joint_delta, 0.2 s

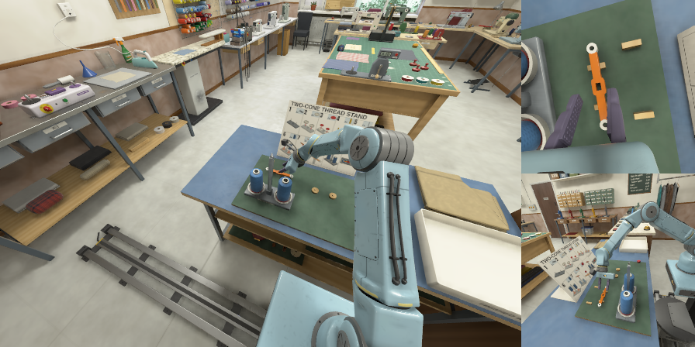R joints -13 53 15 83 27 44 70, 616 344 71, 0 60 -80, 100 0 0, 36. Torso joints 489. Base. Head 23 48. Camera 13 216 676, 62 26 -74, 39 -92 0

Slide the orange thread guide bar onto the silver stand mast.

R494515502495507486500500 B500500500
